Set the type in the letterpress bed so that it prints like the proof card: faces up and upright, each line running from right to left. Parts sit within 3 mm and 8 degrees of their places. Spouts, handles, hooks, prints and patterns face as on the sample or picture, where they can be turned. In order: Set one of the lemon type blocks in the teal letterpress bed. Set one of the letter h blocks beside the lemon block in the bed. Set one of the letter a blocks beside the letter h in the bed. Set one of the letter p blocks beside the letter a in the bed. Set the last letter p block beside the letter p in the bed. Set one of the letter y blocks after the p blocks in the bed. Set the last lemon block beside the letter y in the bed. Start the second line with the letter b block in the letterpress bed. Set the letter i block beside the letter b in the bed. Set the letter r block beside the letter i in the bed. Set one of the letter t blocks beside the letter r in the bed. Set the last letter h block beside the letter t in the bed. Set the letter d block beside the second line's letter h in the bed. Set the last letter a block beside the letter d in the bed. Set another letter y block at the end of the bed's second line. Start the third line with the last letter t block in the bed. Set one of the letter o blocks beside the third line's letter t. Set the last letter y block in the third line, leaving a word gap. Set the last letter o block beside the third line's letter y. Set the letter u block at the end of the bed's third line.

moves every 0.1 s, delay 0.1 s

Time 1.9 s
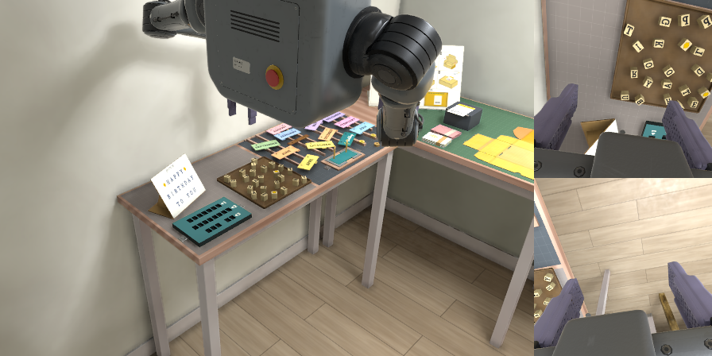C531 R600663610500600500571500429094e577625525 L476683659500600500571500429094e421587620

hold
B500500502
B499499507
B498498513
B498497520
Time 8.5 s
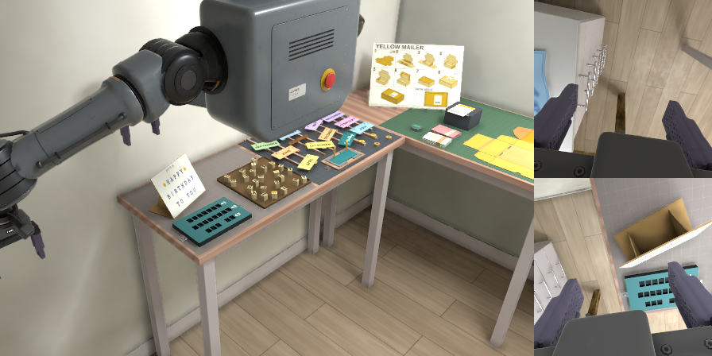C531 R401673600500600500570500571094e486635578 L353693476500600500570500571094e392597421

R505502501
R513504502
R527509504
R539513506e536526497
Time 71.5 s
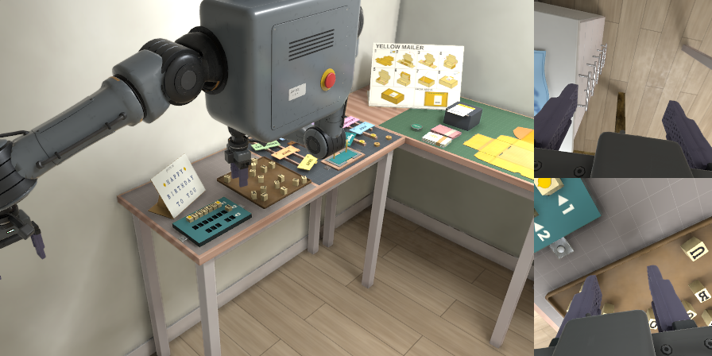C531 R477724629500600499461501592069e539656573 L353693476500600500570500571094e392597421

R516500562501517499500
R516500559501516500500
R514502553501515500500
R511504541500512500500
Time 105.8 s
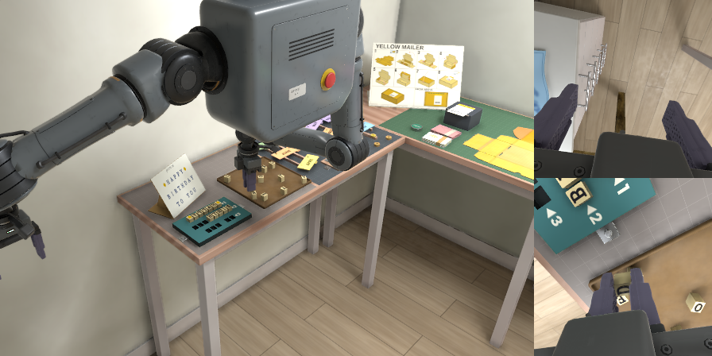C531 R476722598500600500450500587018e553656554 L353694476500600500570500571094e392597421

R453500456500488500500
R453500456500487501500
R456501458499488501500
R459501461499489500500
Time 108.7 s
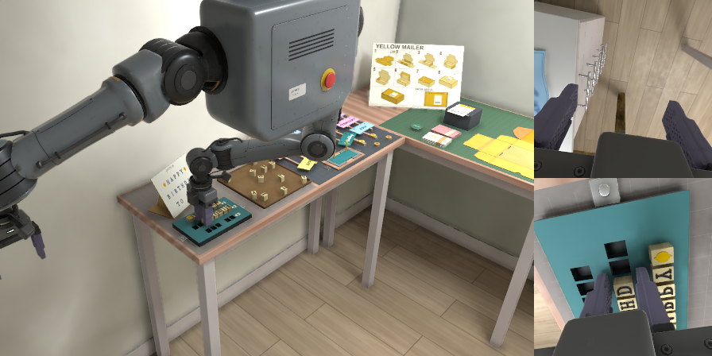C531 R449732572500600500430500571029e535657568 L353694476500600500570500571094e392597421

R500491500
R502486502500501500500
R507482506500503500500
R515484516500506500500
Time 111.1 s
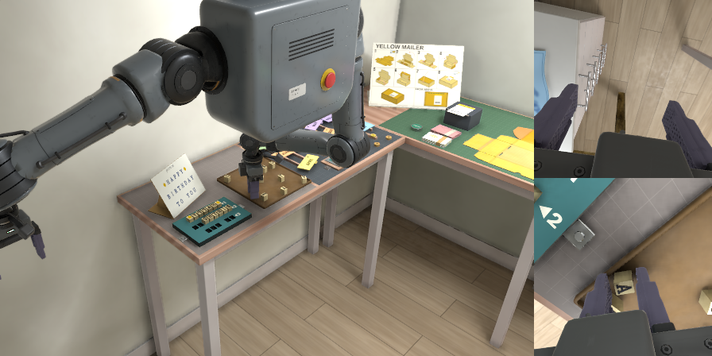C531 R487732611500600500476500597028e555656558 L353694476500600500570500571094e392597421

hold
hold
R500499500
R499494500
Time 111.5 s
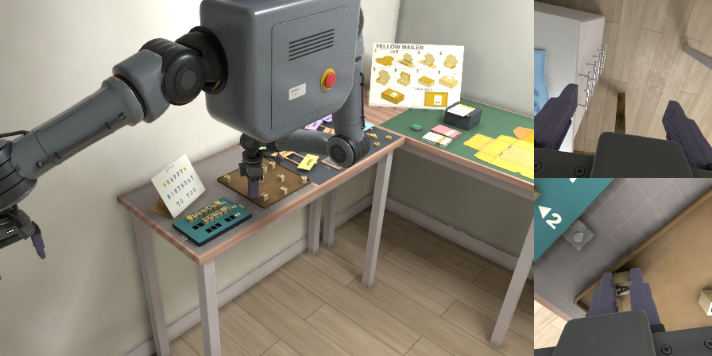C531 R487732611500600500476500597018e555656558 L353694476500600500570500571094e392597421

R499487500
R498481498
R497479496500499500500
R489484488499495499500
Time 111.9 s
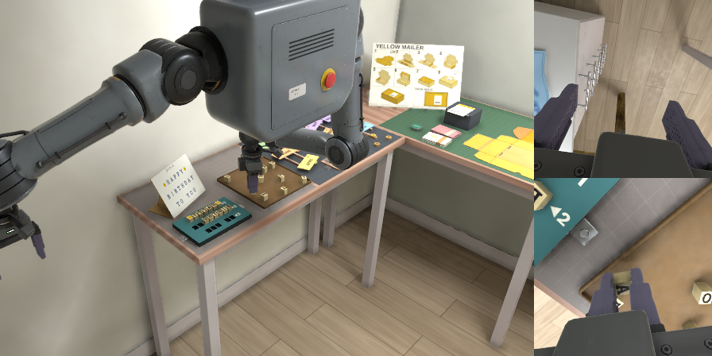C531 R486724610499600500475499597018e553656553 L353694476500600500570500571094e392597421

R480491479499492499500
R469496470500489500500
R464499463500487500500
R460500460500486500500
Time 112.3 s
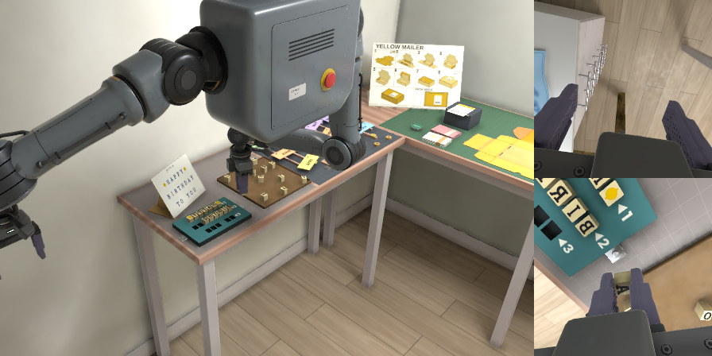C531 R472722595501600500457500590018e551657556 L353694476500600500570500571094e392597421

R459500459500485501500
R459500459499485501500
R460500460499485500500
R463501463500486500500
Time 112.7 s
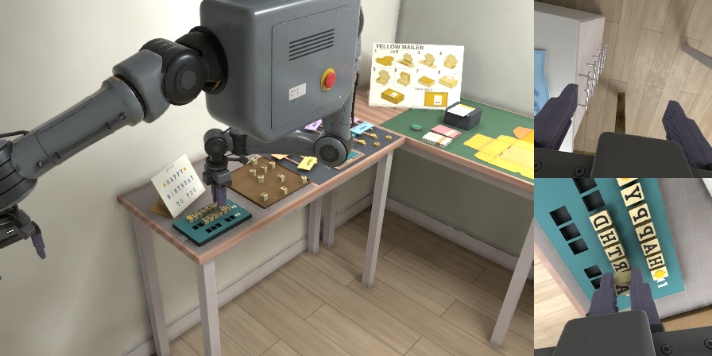C531 R456722579500600500440500580018e542657562 L353694476500600500570500571094e392597421

R468502468500488501500
R478506477499492501500
R487510487499495500500
R495511494
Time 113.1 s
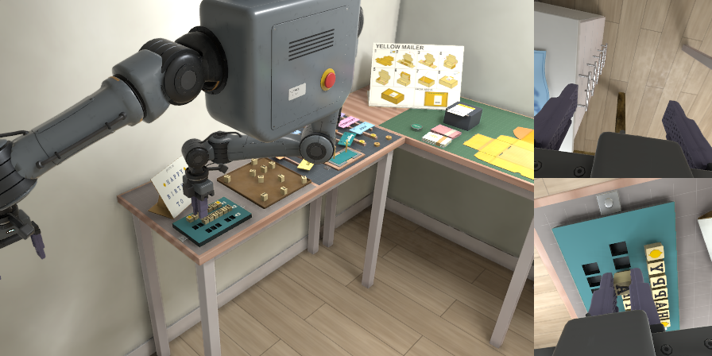C531 R446725568500600500430500571018e533657565 L353693476500600500570500571094e392597421

R499509499
R501505500
hold
hold
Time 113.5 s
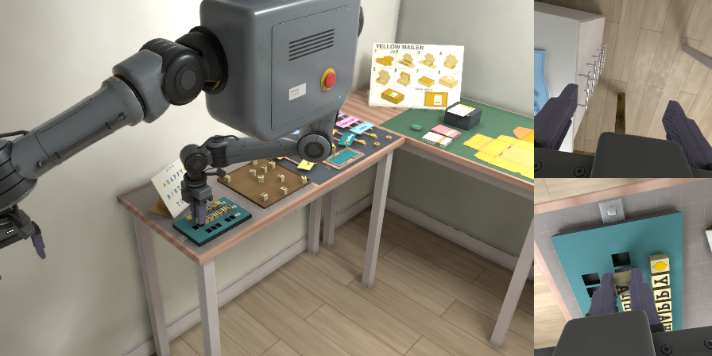C531 R445727568500600500429500571018e533657566 L353693476500600500570500571094e392597421

R500503501
R501505501
R501506501
R500507500
R499508500
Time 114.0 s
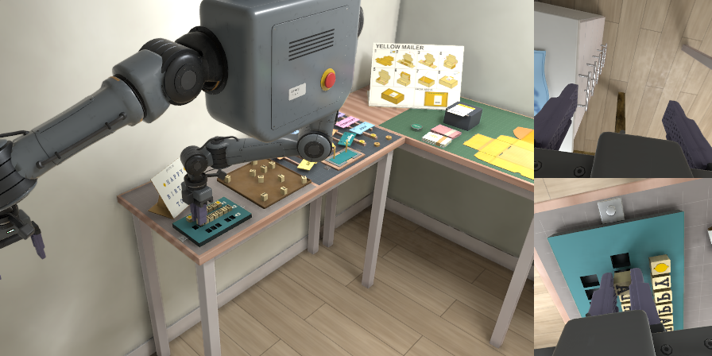C531 R446730568500600500429500571018e532657567 L353694476500600500570500571094e392597421

R500508500
hold
hold
R501501500
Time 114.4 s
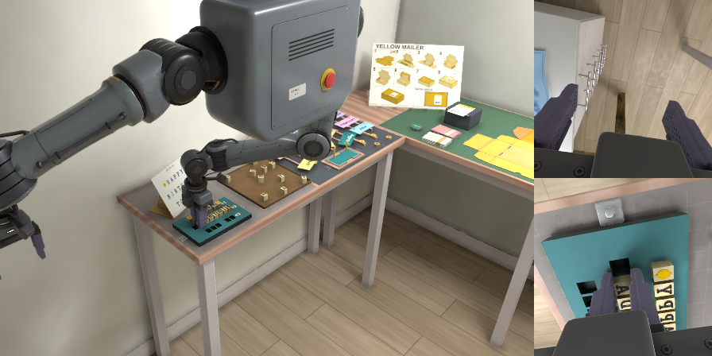C531 R446732568500600500429500571018e532656568 L353693476500600500570500571094e392597421

hold
R501502500
hold
hold
R501502499500500500511
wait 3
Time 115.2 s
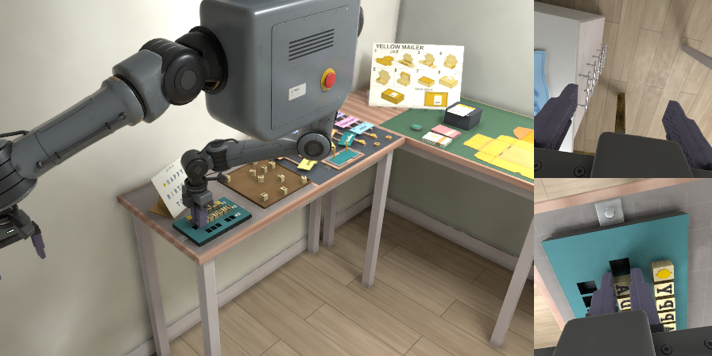C531 R446732568500600500430500571025e532657568 L353694476500600500570500571094e392597421

hold
R500500501
R500497500
R500491500
R503486502
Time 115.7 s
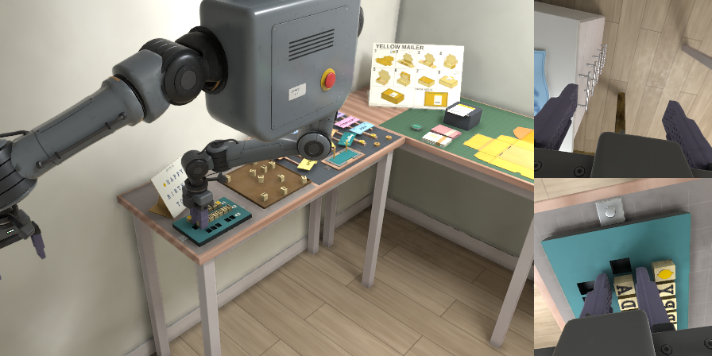C531 R446731568500600500429500571029e533657567 L353693476500600500570500571094e392597421

R507482506500501500500
R517484513500503500500
R529491522500506500500
R540497531500508500500
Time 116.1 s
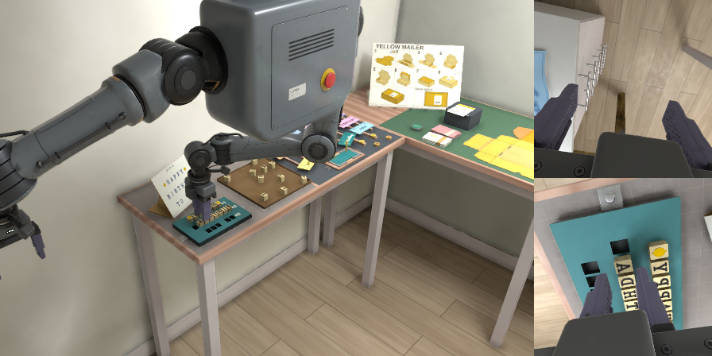C531 R453724574500600500433500574029e540657563 L353693476500600500570500571094e392597421

R545500536500509500500
R547501537500509499500
R548500537500509499500
R548500537500509500500
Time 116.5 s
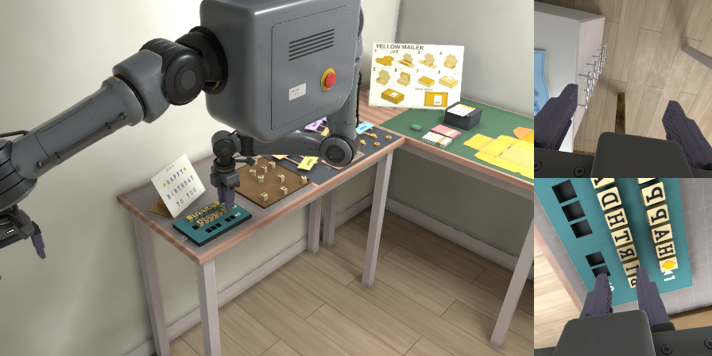C531 R471724588500600499442500582029e554656557 L353693476500600500570500571094e392597421

R548500537501509500500
R548500537501509500500
R548500538500509500500
R548501538500510499500
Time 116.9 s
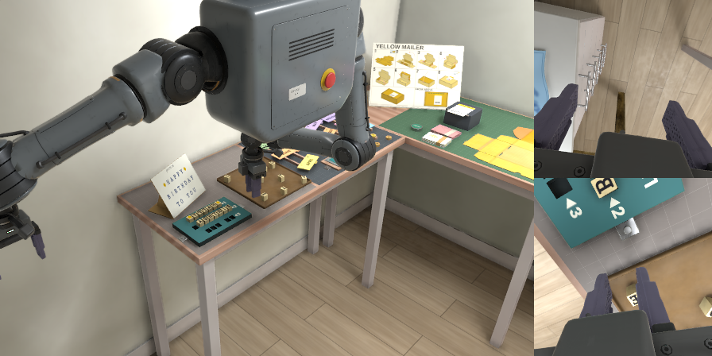C531 R493724605499600500454500589029e557655548 L353694476500600500570500571094e392597421

R548500538501510499500
R548499538501509500500
R547500538500509500500
R545501536500509499500
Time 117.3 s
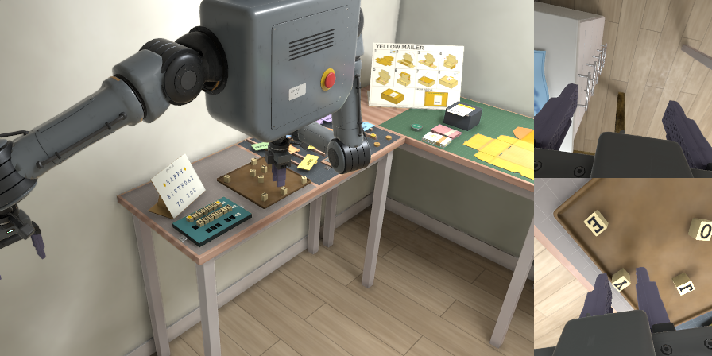C531 R516724624499600500469500595029e550656547 L353694476500600500570500571094e392597421

R541503533500508499500
R532504526500506499500
R520504517501504500500
R510504508501502500500
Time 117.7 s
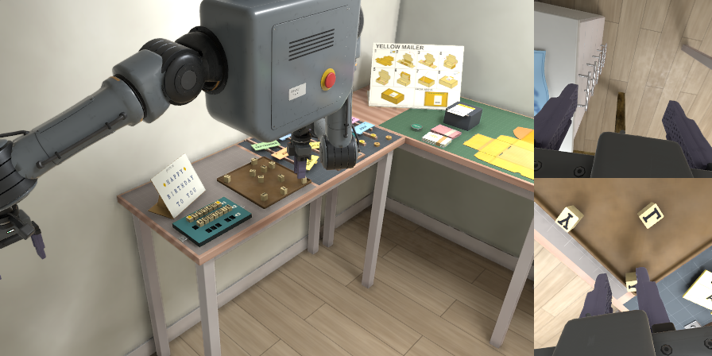C531 R530726635500600500478500598029e548657553 L353694476500600500570500571094e392597421

hold
hold
hold
hold
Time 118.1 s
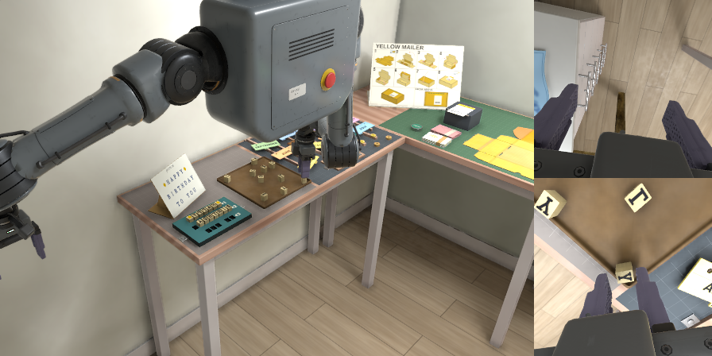C531 R531727636500600500479500598029e549657554 L353694476500600500570500571094e392597421

hold
R499499501
hold
hold
hold
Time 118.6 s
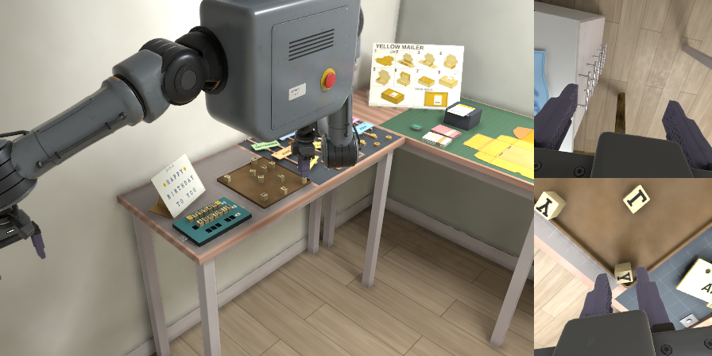C531 R531726636500600500479500598029e549657554 L353693476500600500570500571094e392597421

R500506499
R500512500
R500514500
R499512501500501500471
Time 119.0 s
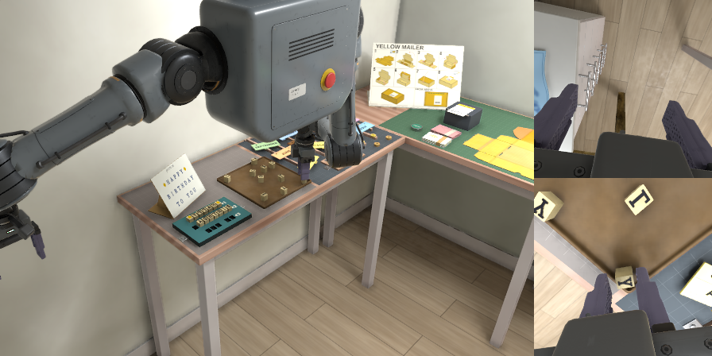C531 R531730636500600500479500598029e553656555 L353694476500600500570500571094e392597421

R500507500
hold
hold
hold
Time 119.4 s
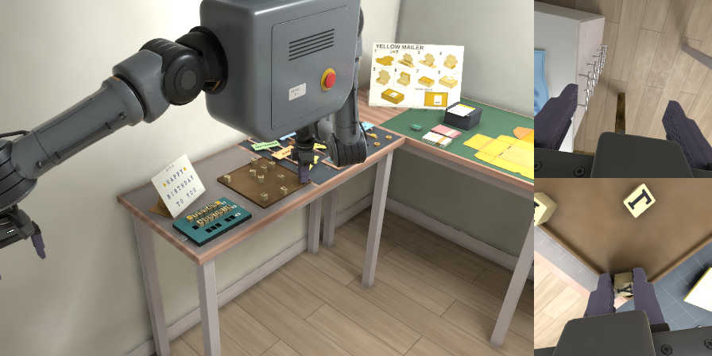C531 R531732636500600500480500598018e554656556 L353693476500600500570500571094e392597421

hold
R500499500
R500494500
R499487500
R498481499
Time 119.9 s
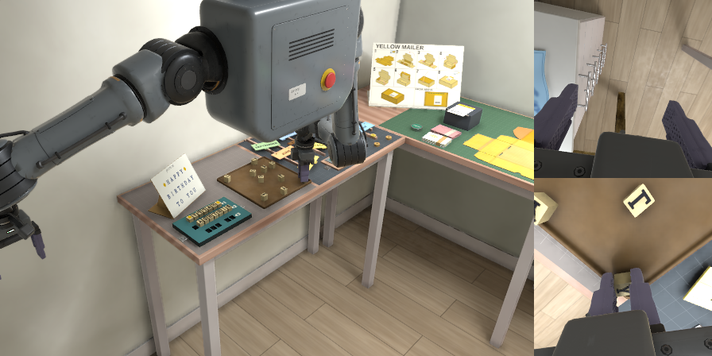C531 R531730636500600500480500598018e552656555 L353694476500600500570500571094e392597421

R495479497500499500500
R486484490500497500500
R477491481500495500500
R466496472499494500500
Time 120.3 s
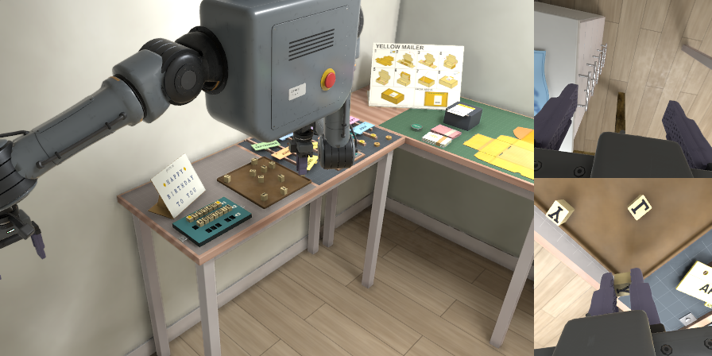C531 R525722631500600500475499597018e546656550 L353694476500600500570500571094e392597421

R458499467499493500500
R453500464500492500500
R454501463500491500500
R453501463500491501500
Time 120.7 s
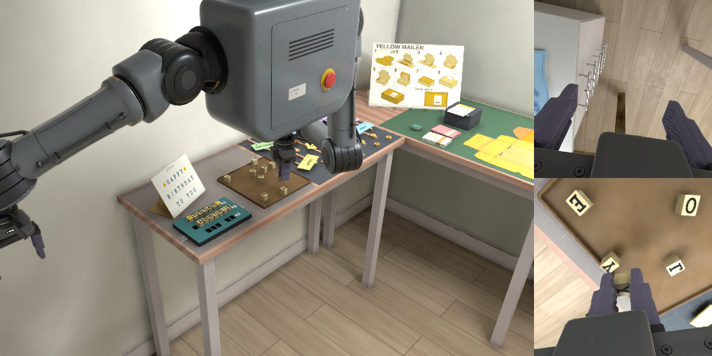C531 R506722616501600500464500593018e553655546 L353694476500600500570500571094e392597421

R452500463500491501500
R453500463500491500500
R453500464499491500500
R453500464499492501500
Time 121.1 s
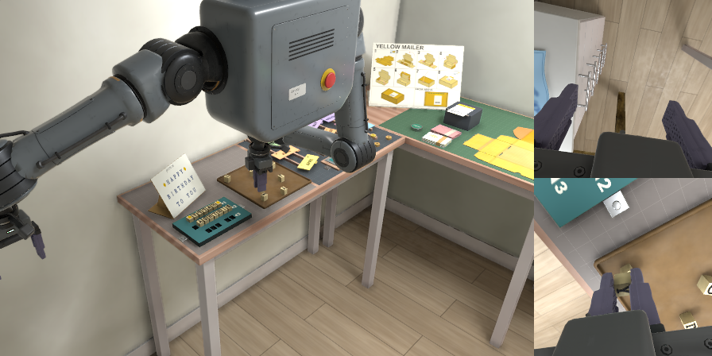C531 R485722599501600500451500587018e556655552 L353694476500600500570500571094e392597421

R453500463500492501500
R454501463500491500500
R453500464499491500500
R452500464499492501500
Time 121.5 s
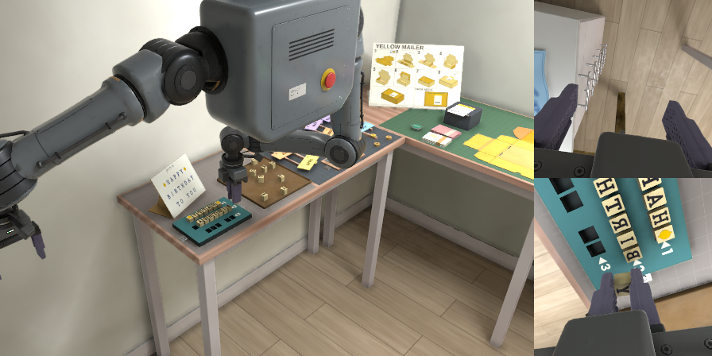C531 R467722585500600500442500581018e548657560 L353694476500600500570500571094e392597421

R453500464500492501500
R458500467500492500500
R463501471500493500500
R474507479500495500500
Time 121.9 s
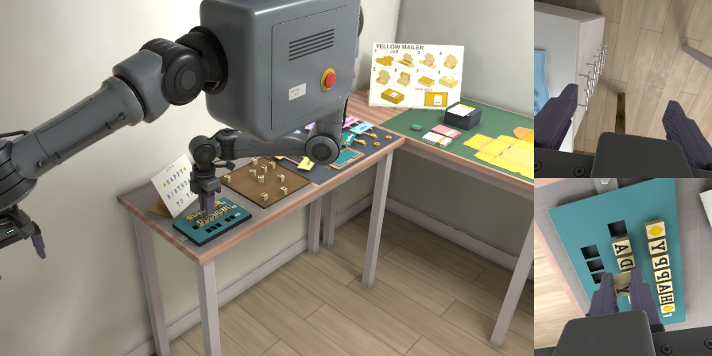C531 R446723568500600500431500573018e533657564 L353693476500600500570500571094e392597421

R486511488
R495511496499499501500
R498509499
R500505500
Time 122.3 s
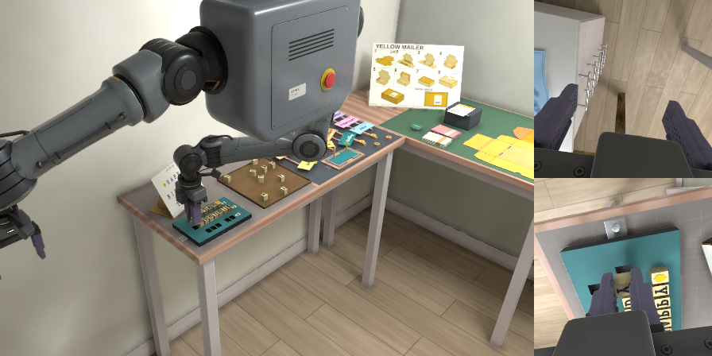C531 R442727564500600500430500571018e529656566 L353693476500600500570500571094e392597421

hold
hold
R500502501
R500505501
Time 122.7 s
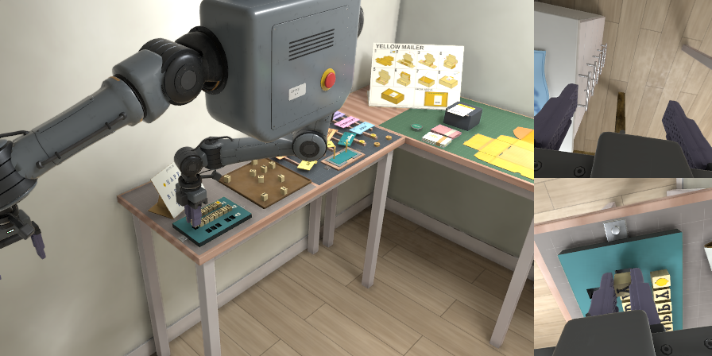C531 R442728564500600500430500571018e529656567 L353694476500600500570500571094e392597421

R500506500
R501507500
R501508500
R500508501
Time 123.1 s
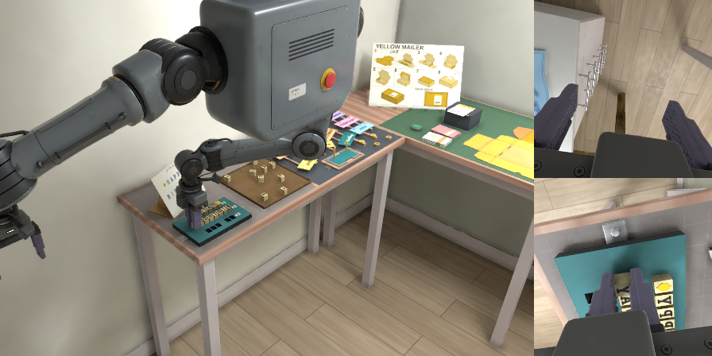C531 R442731565500600500430500571018e528656568 L353694476500600500570500571094e392597421

R500505500
hold
hold
R500500500500500500511
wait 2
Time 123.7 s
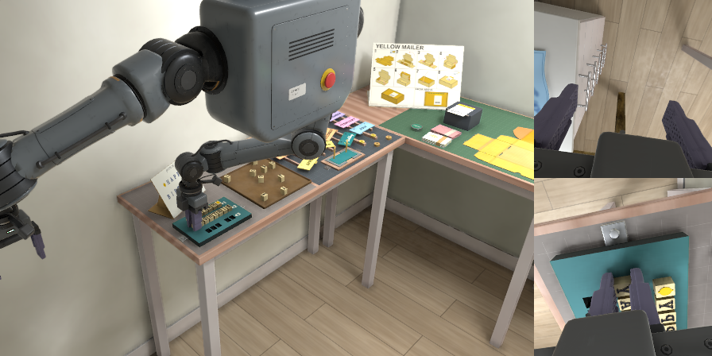C531 R442732565500600500430500571018e528656569 L353694476500600500570500571094e392597421

hold
hold
R500500500
R500497500
R500491500
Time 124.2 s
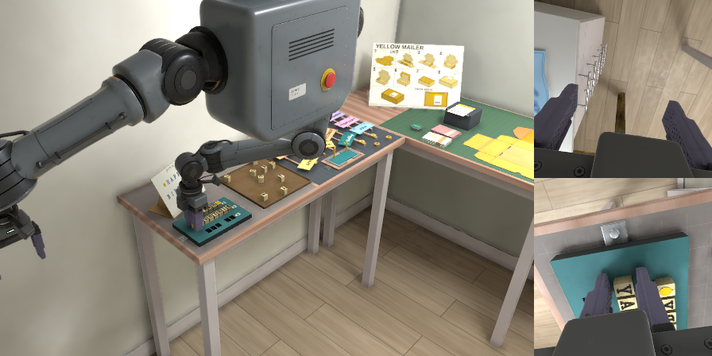C531 R442732565500600500430500571029e528656568 L353693476500600500570500571094e392597421

R501486503500501500500
R504483509500504500500
R510485521500510499500
R516491535500518499500
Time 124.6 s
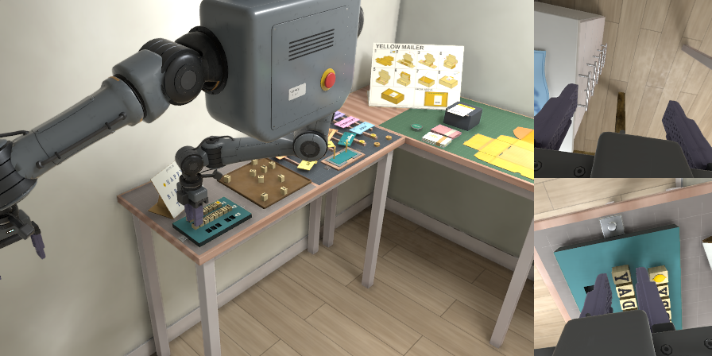C531 R443725568499600500433500574029e531657565 L353693476500600500570500571094e392597421

R520497547500524500500
R524499555500527500500
R525500558500528500500
R525500558501529500500
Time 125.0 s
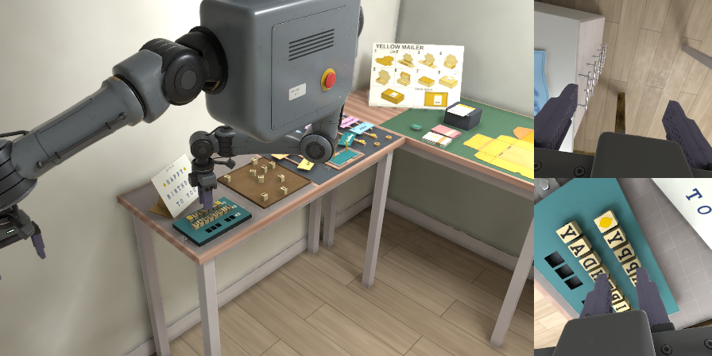C531 R453724589500600499465501594029e537657564 L353694476500600500570500571094e392597421

R525500558501529500500
R525500558500529500500
R525500558500529499500
R525500558501529499500
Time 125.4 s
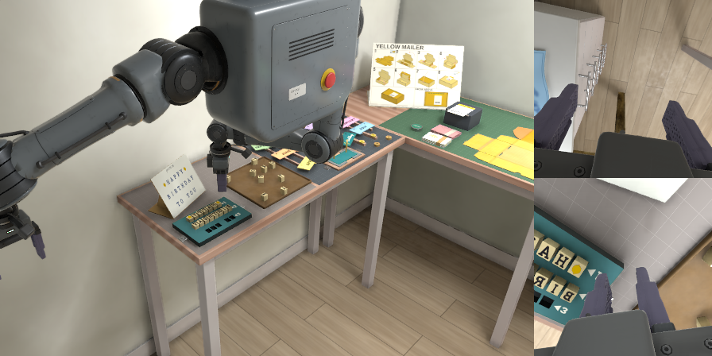C531 R463724615499600499509501600029e536657566 L353694476500600500570500571094e392597421

R525500559501529500500
R525500558501529500500
R524499558501529500500
R524499559500529500500
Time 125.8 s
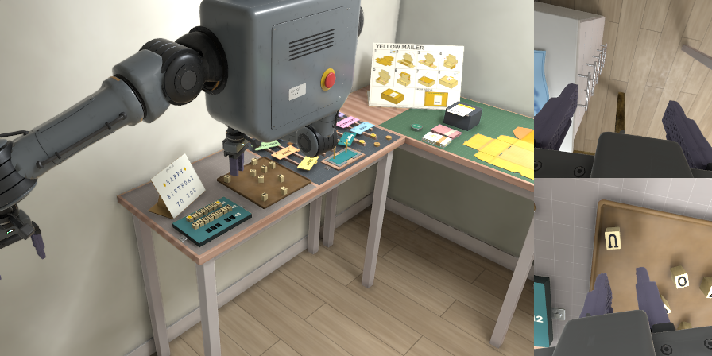C531 R474724641500600500551500586029e532656575 L353693476500600500570500571094e392597421

R524501555500527500500
R522503550501525499500
R517505538501519499500
R510504524501512500500
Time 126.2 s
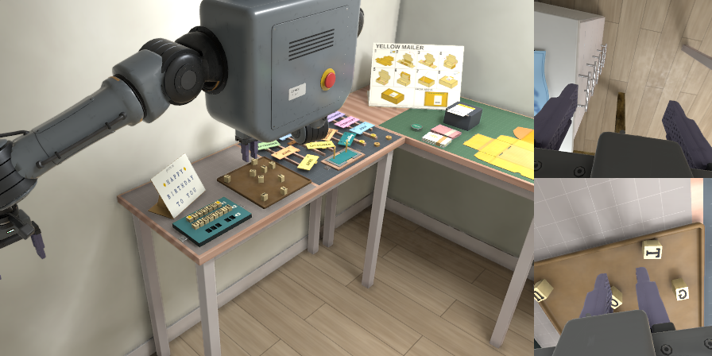C531 R484725664500600500581500559029e528652589 L353694476500600500570500571094e392597421

R505504511500506500500
R502502504
hold
hold
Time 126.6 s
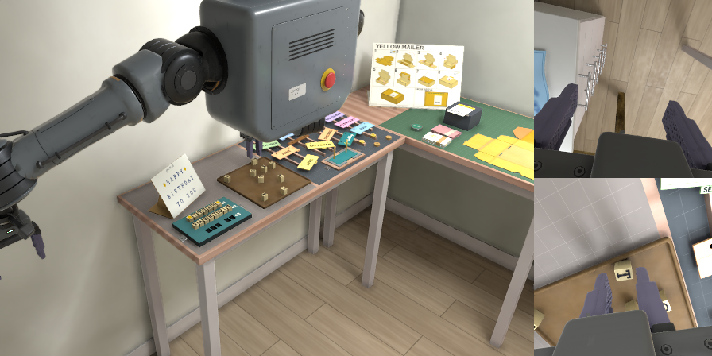C531 R486726669500600500585500552029e527650591 L353694476500600500570500571094e392597421

hold
R500506500
R500513500
R500514500
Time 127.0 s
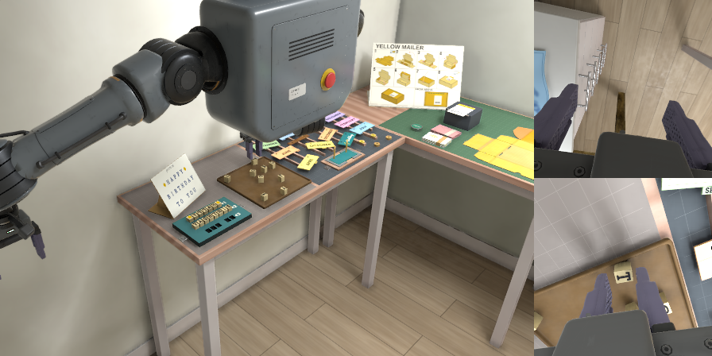C531 R486729669500600500585500552029e527650592 L353694476500600500570500571094e392597421

R500511500500500500471
R500506500
hold
hold
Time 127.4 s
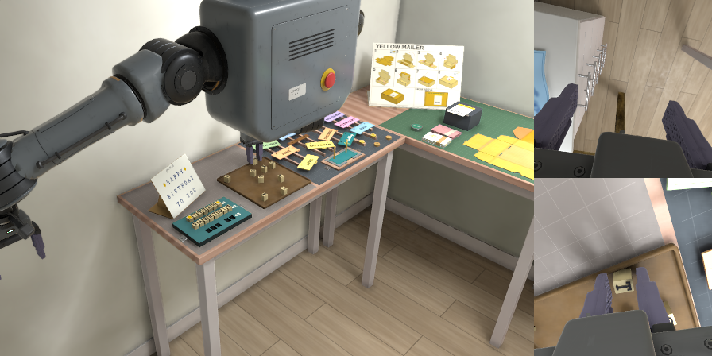C531 R486732669500600500585500552029e527650593 L353693476500600500570500571094e392597421

hold
hold
hold
R500494500
R500487499
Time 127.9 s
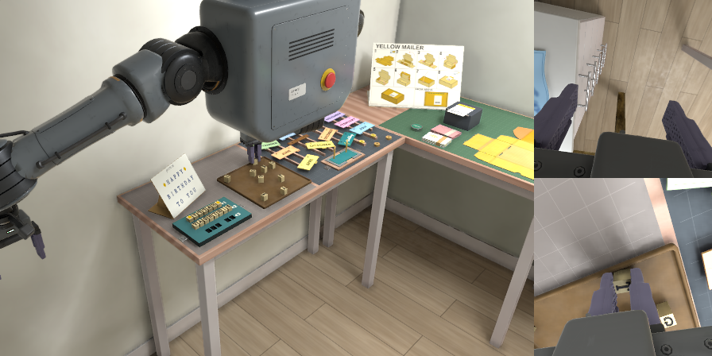C531 R486732669500600500585500553018e527650593 L353694476500600500570500571094e392597421

R500481498500499500500
R499479494500497500500
R497484483500490500500
R494492469500482500500
